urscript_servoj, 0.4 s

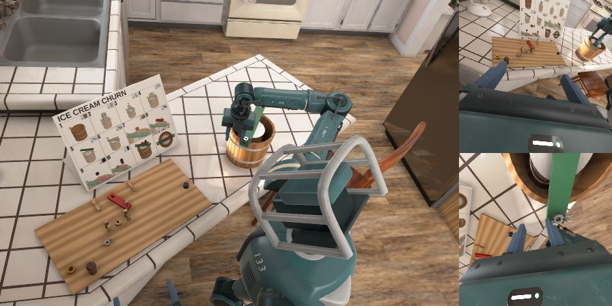R joints 57 114 -54 121 -77 88 94, 262 -482 199, 0 -1 -100, -99 -13 0, 40. L joints 20 44 13 141 -87 83 1, 357 166 298, 44 -77 -45, -84 -53 10, 110. Torso joints 391. Base. Camera 227 438 1150, 3 -66 -75, -97 -21 15
servoj([0.9943, 1.9854, -0.9492, 2.1156, -1.3454, 1.5320, 1.6392]) # right
rq_move(162) # right
servoj([0.3510, 0.7627, 0.2261, 2.4638, -1.5253, 1.4567, 0.0203]) # left
rq_move(0) # left
set_torso([0.391])
set_base([0.000, 0.000, 0.0000])

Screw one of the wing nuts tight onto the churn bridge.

servoj([1.0277, 2.0037, -0.9992, 2.0475, -1.3526, 1.5338, 1.3212]) # right
rq_move(163) # right
servoj([0.3508, 0.7624, 0.2260, 2.4650, -1.5256, 1.4566, 0.0210]) # left
set_base([0.000, 0.000, -0.0002])
